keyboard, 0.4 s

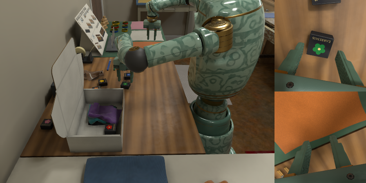R 98 535 1429, 0 100 1, 98 0 -22, 35. L -66 599 981, 0 100 -1, 97 -1 -24, 58. Base. Camera 648, 0 57 82, 100 0 0

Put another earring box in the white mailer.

L> f23
